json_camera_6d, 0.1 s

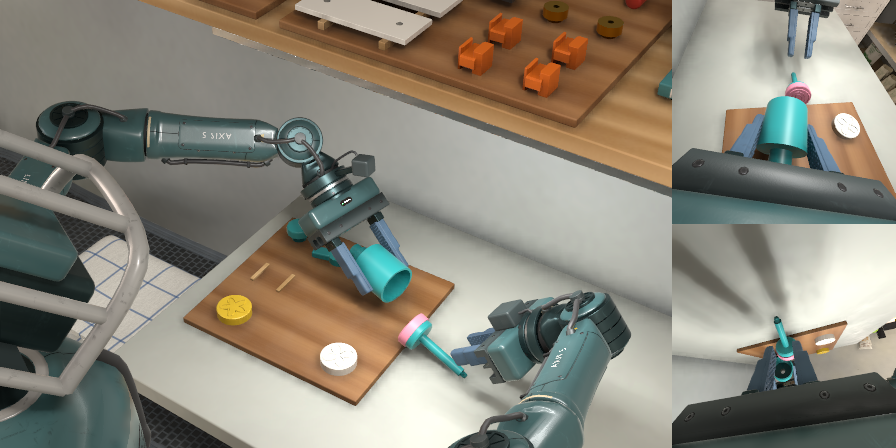R 167 155 1307, -54 21 81, -66 48 -57, 24. L 61 67 1411, 53 85 -3, -76 46 -46, 54. Base. Camera 1007, -1 -78 -63
{"right": {"position": [0.167, 0.155, 1.307], "rotation": [0.512, 0.849, 0.125, -0.664, 0.484, -0.570], "gripper": 0.024}, "left": {"position": [0.061, 0.067, 1.411], "rotation": [0.374, -0.266, -0.889, -0.761, 0.459, -0.457], "gripper": 0.054}, "base": [0.000, 0.000, 0.000]}

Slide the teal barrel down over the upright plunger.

{"right": {"position": [0.167, 0.156, 1.307], "rotation": [0.513, 0.849, 0.126, -0.664, 0.485, -0.570], "gripper": 0.024}, "left": {"position": [0.049, 0.056, 1.401], "rotation": [0.412, 0.008, -0.911, -0.787, 0.507, -0.351], "gripper": 0.045}, "base": [0.000, 0.000, 0.000]}
